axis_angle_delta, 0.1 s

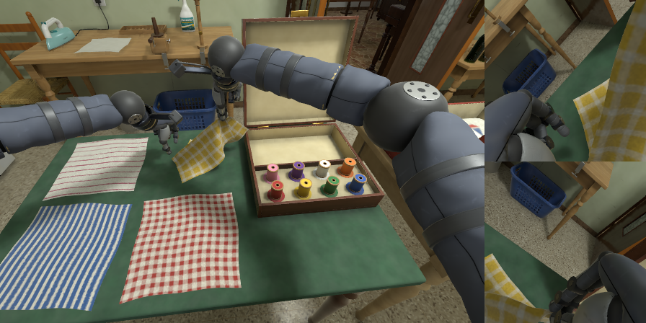R 674 77 968, 0 0 -100, 99 13 0, 0, tips 16 38 125, 24 49 125, 8 48 126, -10 43 56, -22 42 51. L 655 243 865, 0 0 -100, -99 14 0, 23, tips 15 -20 125, 15 -73 126, 6 -43 74, -10 -40 66, -21 -39 60. Base. Head 2 45. Camera 131 3 1323, 71 2 -71, 3 -100 0

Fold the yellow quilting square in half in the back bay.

right position: 0.0 0.0 0.0; thumb: 0.1 2.4 -1.0; index: -0.4 -1.1 -0.5; middle: -0.3 -1.2 -0.7; ring: 0.0 0.0 0.0; little: 0.0 0.0 0.0
left position: 0.2 -0.6 -0.8; gripper: 2.3; thumb: 0.0 0.0 0.0; index: 0.0 0.0 0.0; middle: 0.0 0.0 0.0; ring: 0.0 0.0 0.0; little: 0.0 0.0 0.0
base: 0.0 0.0 0.0
